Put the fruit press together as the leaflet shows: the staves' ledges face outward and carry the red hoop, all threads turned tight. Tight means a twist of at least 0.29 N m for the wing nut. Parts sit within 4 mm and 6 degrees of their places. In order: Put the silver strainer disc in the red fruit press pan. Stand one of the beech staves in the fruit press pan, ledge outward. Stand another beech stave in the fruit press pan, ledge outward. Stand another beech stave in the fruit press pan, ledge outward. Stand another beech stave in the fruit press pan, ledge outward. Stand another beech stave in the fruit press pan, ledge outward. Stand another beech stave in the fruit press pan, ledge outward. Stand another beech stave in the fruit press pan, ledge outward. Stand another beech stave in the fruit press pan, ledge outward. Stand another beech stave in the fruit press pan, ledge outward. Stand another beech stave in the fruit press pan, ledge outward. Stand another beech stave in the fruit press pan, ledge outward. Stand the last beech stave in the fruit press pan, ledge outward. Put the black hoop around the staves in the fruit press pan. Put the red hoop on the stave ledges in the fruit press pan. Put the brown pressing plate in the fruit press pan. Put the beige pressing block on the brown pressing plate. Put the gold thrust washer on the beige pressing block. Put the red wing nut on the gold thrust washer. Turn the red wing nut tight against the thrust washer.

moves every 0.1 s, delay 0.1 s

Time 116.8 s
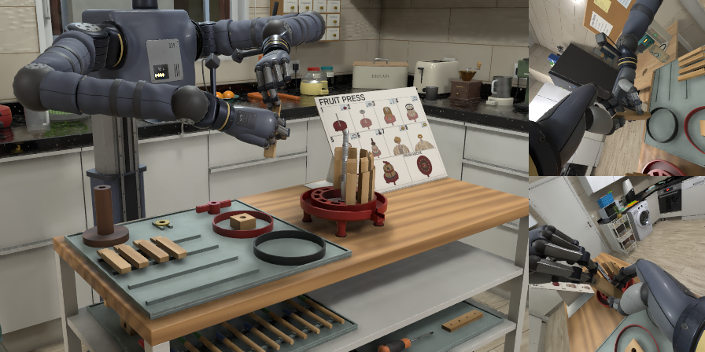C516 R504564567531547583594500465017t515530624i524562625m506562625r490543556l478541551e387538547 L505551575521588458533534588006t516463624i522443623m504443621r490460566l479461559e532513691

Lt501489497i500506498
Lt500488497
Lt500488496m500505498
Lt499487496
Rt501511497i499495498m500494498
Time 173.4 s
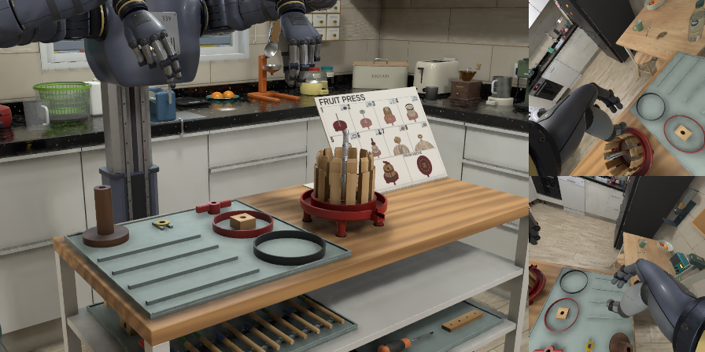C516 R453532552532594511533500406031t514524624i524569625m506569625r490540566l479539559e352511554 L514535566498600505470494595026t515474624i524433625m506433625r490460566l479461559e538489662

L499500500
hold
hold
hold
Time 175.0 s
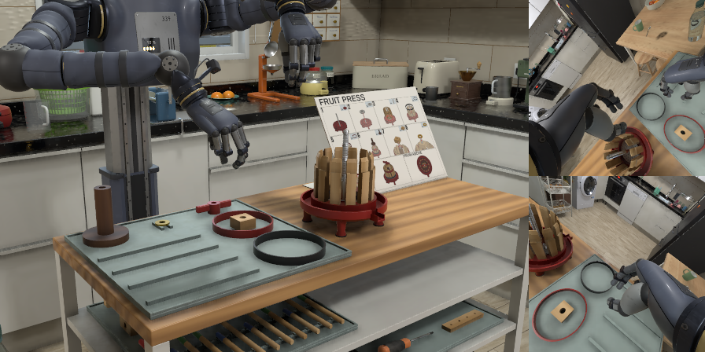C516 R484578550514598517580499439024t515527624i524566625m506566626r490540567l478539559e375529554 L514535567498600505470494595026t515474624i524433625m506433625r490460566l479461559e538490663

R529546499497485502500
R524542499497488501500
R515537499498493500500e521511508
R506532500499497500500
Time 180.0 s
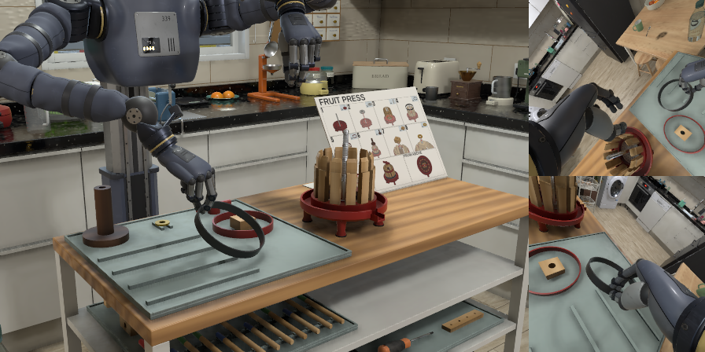C516 R463598541507599515591500458000t516542623i525554625m509554626r490543556l478541551e364532556 L514535566498600505470494595026t515474624i524433625m506433625r490460566l479461559e538490663

R455502489e463490508
R468510492e477496507
R482517495e491502504
R493522498e499506502
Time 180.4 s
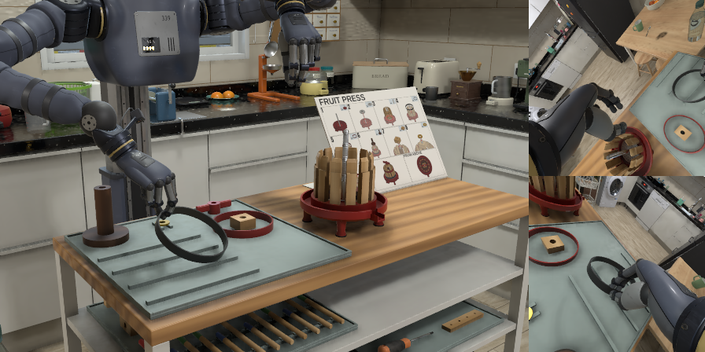C516 R446601537507599516591500459000t516542623i525554625m508554626r490543556l478541551e348528559 L514535567498600505470494595026t515474624i524433625m506433625r490460566l479461559e538489663

R500521500
R501519501
R500517500
R500517500
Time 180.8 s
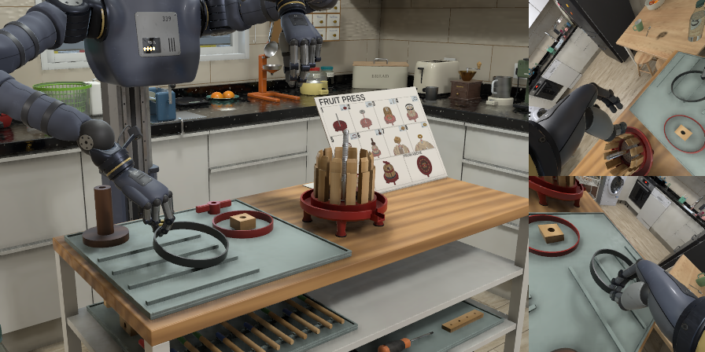C516 R445609537507598516591500459000t515541623i524553625m508553625r490543556l478541551e349531560 L515535566498600505470494595026t515474624i524433625m506433625r490460566l479461559e538490663

R499516501t505524489
R500513500
R500509500
hold
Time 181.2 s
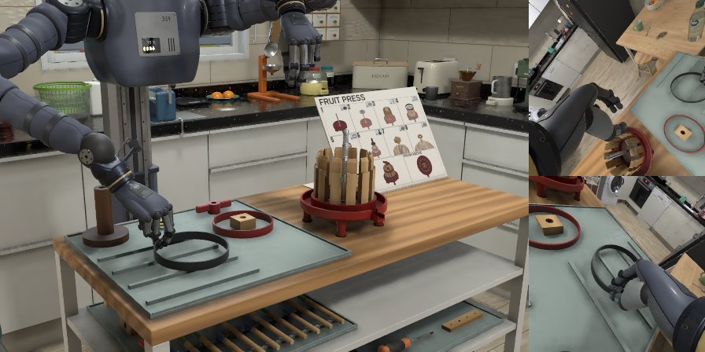C516 R445616537507598516591500459000t516540624i524552625m508553625r490543556l478541551e351535561 L514535567498600505470494595026t515474624i524433625m506433625r490460566l479461559e538490663

R500501500
Ri497489495m497484491
hold
hold
Rt503513495i498495498m499492496
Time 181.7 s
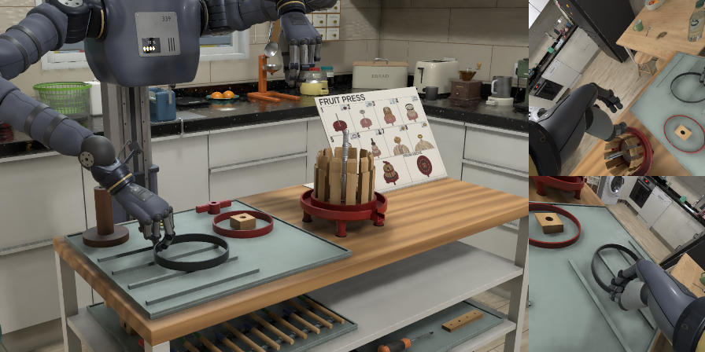C516 R445617537507599516591500459000t515540624i525552625m506553625r490543556l478541551e351535561 L514535567498600505470494595026t515474624i524433625m506433625r490460566l479461559e538490663

Rt501500500i499500500m501500500
Rt500499500i500502500m501501500
Rt501498500i500503500m501503500
Rt501497500i500504500m501504500
Rt500493499i500508500m500509499r500499502l500499501
Rt500484500i500516501m500516500r501497503l501497503
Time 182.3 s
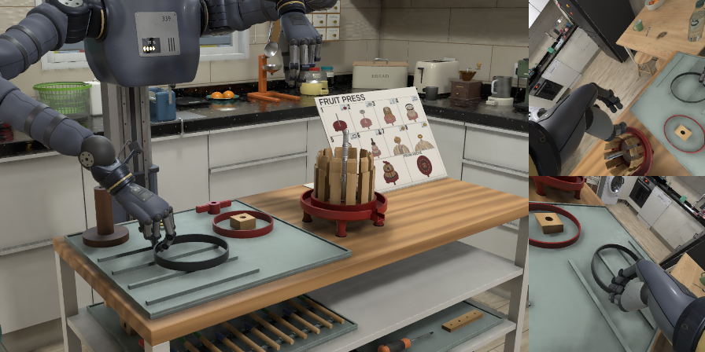C516 R445617537507599516591500459004t516537624i524555625m507556625r490543556l478541551e351535561 L514535567498600505470494595026t515474624i524433625m506433625r490460566l479461559e538490663

Rt499478500i500522500m499522500r500498506l501498505
Rt500473501i500527501m499525501r500499504
Rt500472500i500528500m499526500r500500503l500500503
Rt501476500i499526500m500527500r500500502l500501503
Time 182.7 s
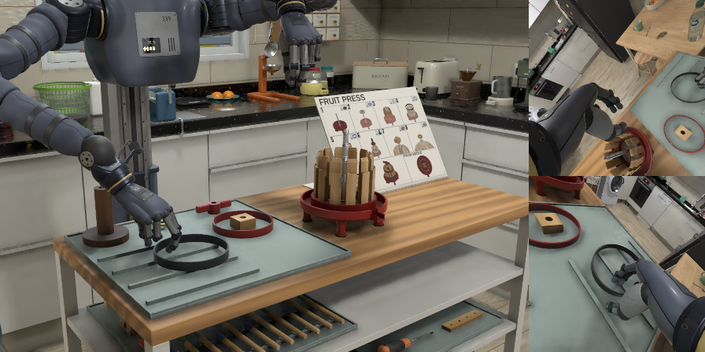C516 R445617537507599516591500459048t515515624i524578626m507579626r490541561l479539555e351535561 L514535567498600505470494595026t515474624i524433625m506433625r490460566l479461559e538490663

Rt500481498i499518498m500519499r500500502l500500504
Rt500490498r500500502l500500502
Rr500500502l500500501
Rr500500502l501500501
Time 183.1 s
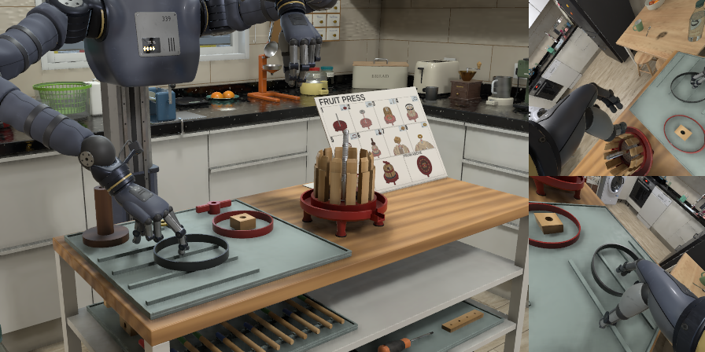C516 R445617537507599516591500459096t515489623i524605624m507605625r490541563l478539559e351535561 L514535567498600505470494595026t515474624i524433625m506433625r490460566l479461559e538490663

Rr500500502
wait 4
R500499500 L500499500
R500498500
R500494500
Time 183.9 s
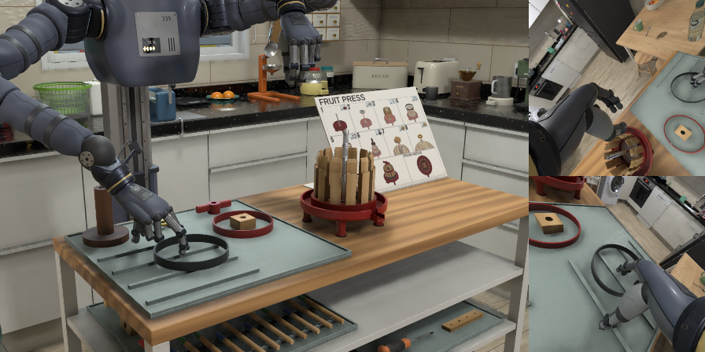C516 R445617537507598516591500459096t515488623i524605624m507606625r490540566l479539560e351535561 L514535567498600505470494595026t515474624i524433625m506433625r490460566l479461559e538490663

R500488500
R500481500 L498503499
R500477498501502499500 L494510497499498502500
R501478494502505498500 L487521493497495504500
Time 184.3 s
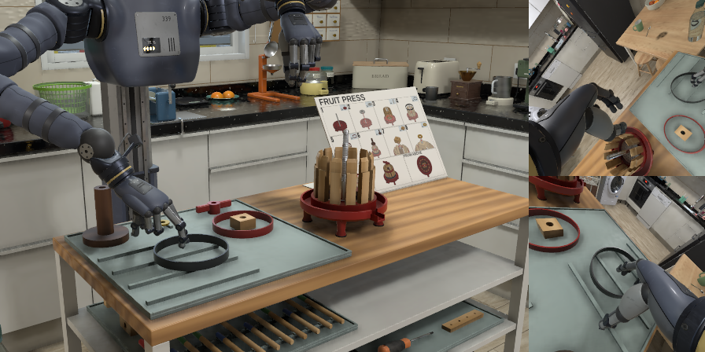C516 R445612537507599516591500459096t515488623i524605624m507606625r490540566l479539560e349533560 L514536566498600505470494595026t515474624i524433625m506433625r490460566l479461559e538490662

R502483490504507498500 L480534487495493505500
R503488487505508497500 L475543483495492506500
R503491485505510497500 L472547482494491508500e491524481
R503491485504510497500 L471547482494490508500e490527482
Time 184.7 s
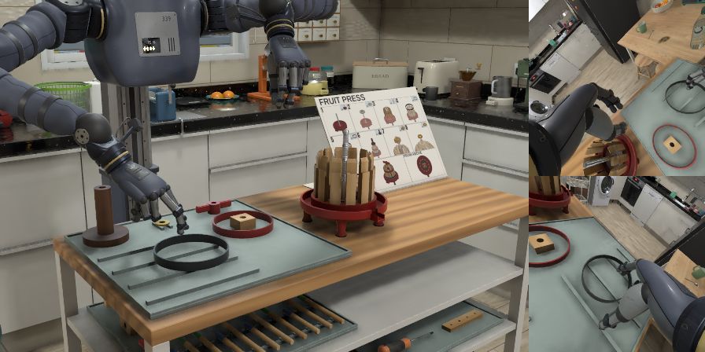C516 R446604533512597520587499450096t515488623i524605624m507606625r490540566l479539560e348531560 L506549561490600499462497592026t515474624i524433625m506433625r490460566l479461559e536498657

R503490486504510496500 L471547483494491508500e487533481
R503490486504510496500 L471547483493491508500e485536482
R503490486505510497500 L471547483493490507500e482536482
R503490486505510497500 L471548482494490507500e479537483
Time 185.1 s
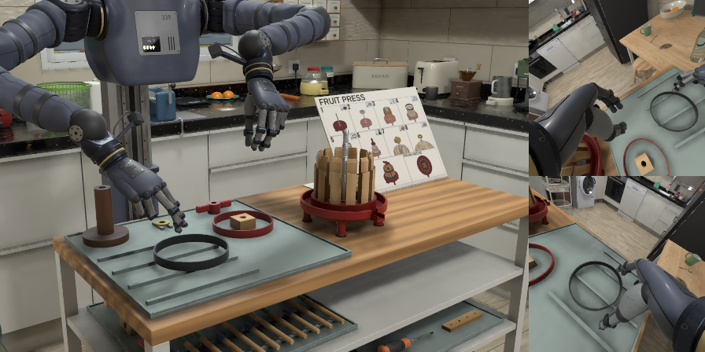C516 R448600527521595523578498437096t515488623i524605624m507606625r490540566l479539560e348530560 L493570553479597488449499586026t515474624i524433625m506433625r490460566l479461559e531511650

R503491486504510497500 L471547482494491508500
R502496488503508497500 L475545485494492507500
R501504492503506498500 L481541489495493505500
R501513495502504499500 L489535493497495503500e482525495
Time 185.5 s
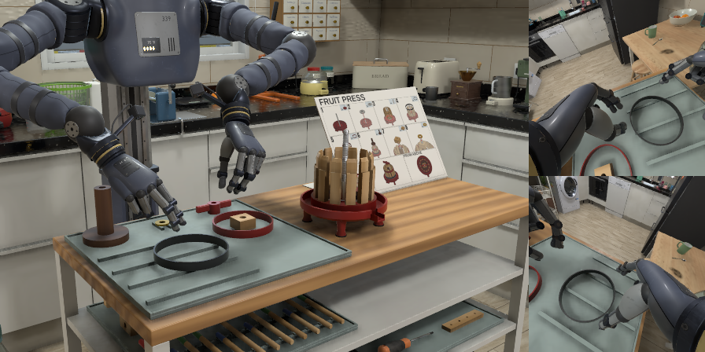C516 R449596521529592526568499427096t515488623i524605624m507606625r490540566l479539560e349530559 L480590545470593477438500579026t515474624i524433625m506433625r490460566l479461559e521528643

R501520498500502499500 L496530497e487517497
R500521500 L500523500e492512500
R500516500 L500515501e495508500
R500508500500500500500 L500508500
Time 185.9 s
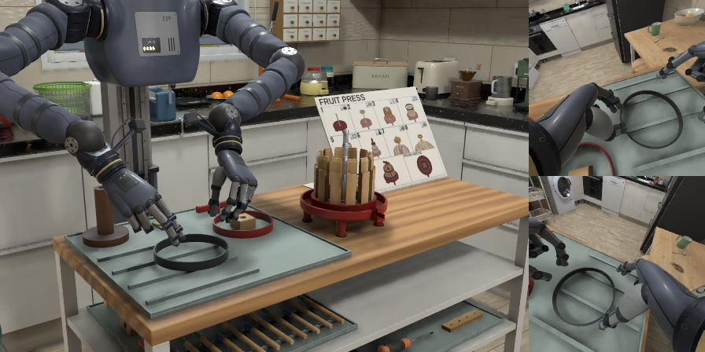C516 R450604520531591526565500424096t515488623i524605624m507606625r490540566l479539560e351533560 L477604543469591474435500576026t515474624i524433625m506433625r490460566l479461559e515536642

hold
hold
hold
R500500500 Li500498501
Lt500508502i499489503m499508495
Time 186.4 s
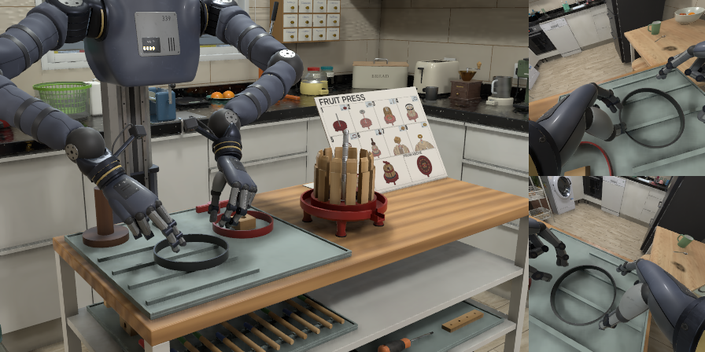C516 R450606520531591526565500424096t515488623i524605624m507606625r490540566l479539560e352534560 L477606543469591473435500576026t515474624i524433625m506433625r490460566l479461559e514537642

Lt500521502i497476502m499518480
Lt500532500i493468499m499521464
Lt500530497i493473496m500513460
Li498484496
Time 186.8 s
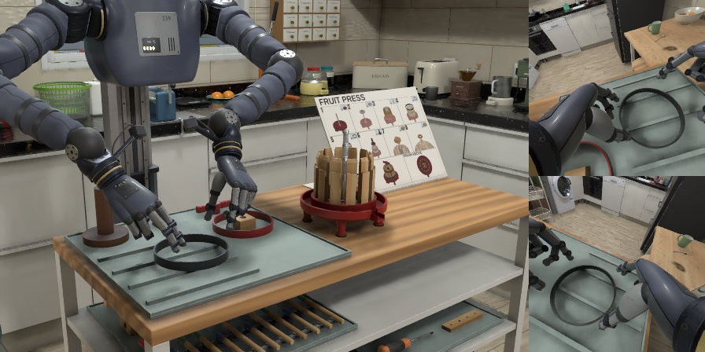C516 R450606520531591526565500424096t515488623i524605624m507606625r490540566l479539560e352534560 L477606543469591473435500576055t515498626i519405627m505453597r490460566l479461559e514537642

Lt500509498i497494498m501502488
Lm501502494
hold
hold
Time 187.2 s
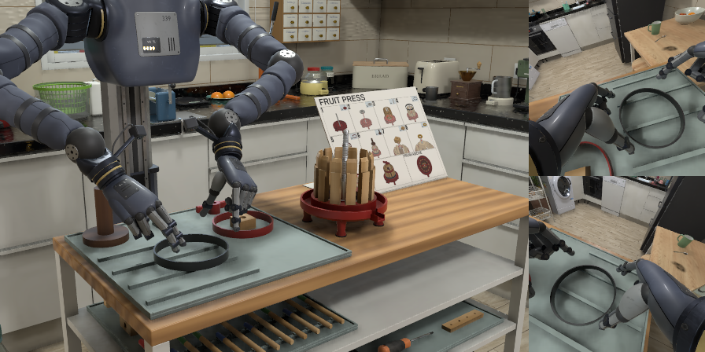C516 R450606520531591526565500424096t515488623i524605624m507606625r490540566l479539560e352534560 L477606543469591473435500576072t515512623i515395624m506456576r490460566l479461559e514537642

Ri498501500m499485500 Lm500500499
Ri495501500m498457488
Ri493500500m499442464
Ri494499500m500457456
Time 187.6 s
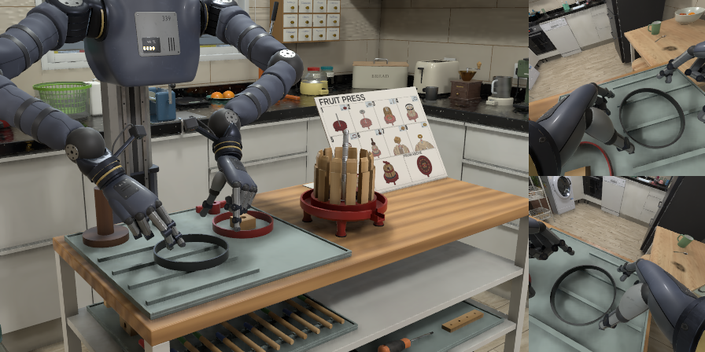C516 R450606520531591526565500424089t515488623i520606624m505576620r490540566l479539560e352534560 L477606543469591473435500576072t515512623i515395624m506456575r490460566l479461559e514537642

Rm501480465
hold
Rm501498493
Rm501499495
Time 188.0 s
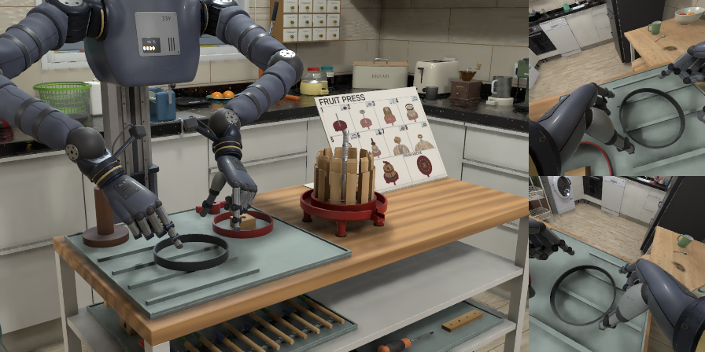C516 R450606520531591526565500424072t515488623i516606624m506544578r490540566l479539560e352534560 L477606543469591473435500576072t515512623i515395624m506456575r490460566l479461559e514537642

R500502500 L500502501
R500506500 L500506501
R500511501 L500511500
R499515501 L499516500
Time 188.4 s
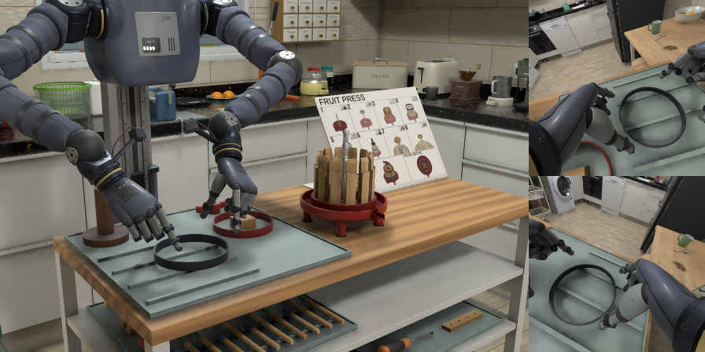C516 R450607520531591526565500424072t515488623i516606624m507543574r490540566l479539560e352535560 L477607543469591473435500576072t515512623i515395624m506456575r490460566l479461559e513538642

R499517500e506505500 L499517500
R500517500 L499517499
R501513501 L499514499
R503509503 L498509499
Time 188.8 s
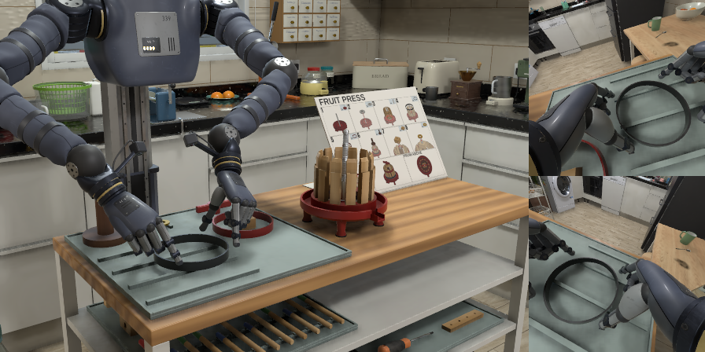C516 R450615520531591527565500424072t515488623i516606624m507543574r490540566l479539560e355538560 L476615543469591474435500576072t515512623i515395624m506456575r490460566l479461559e510542642

R503505503 L496504497
R504502503 L496501496
R503500503 L497501497
L498500499
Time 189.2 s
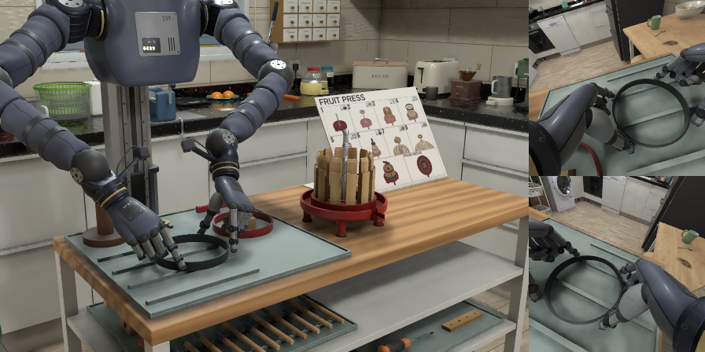C516 R451617521531591526565500424072t515488623i516606624m507543574r490540566l479539560e356539561 L475617541469591473435500576072t515512623i515395624m506456575r490460566l479461559e507544641

hold
R501500500
hold
hold
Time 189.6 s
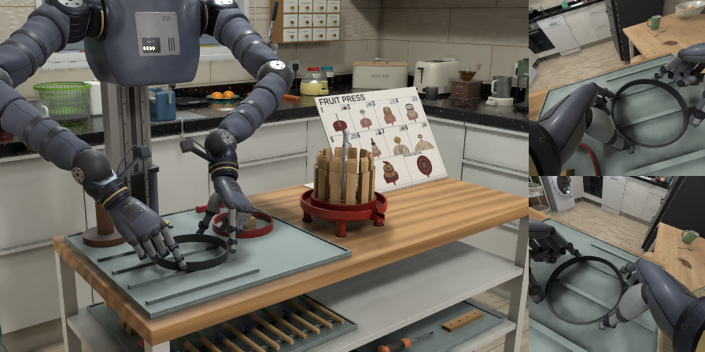C516 R451617521531591526565500424072t515488623i515606624m507543574r490540566l479539560e356539561 L475617541469591473435500576072t515512623i515395624m506456575r490460566l479461559e507544641

Rt500511502i500495502 Lt500491501i500505501
hold
Rt500505501i500499500 Lt500492501i500503501
Rt502507502i500494502m500500499r500500499l500500499 Lt501496501i500507502m500500499
Rt502513502i500487503m500500497r500500497l500500497 Lt502491502i501515503m500500497r500500498l500500498
